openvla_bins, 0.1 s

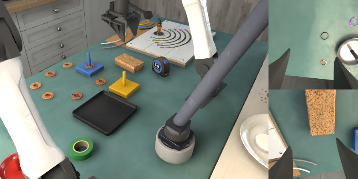R -20 -212 950, -8 79 61, -58 46 -67, 75. L -382 25 608, 0 80 60, -63 47 -62, 75. Camera 505, 3 -81 -59

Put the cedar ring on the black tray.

115 133 121 132 116 127 255 128 128 128 128 128 128 255
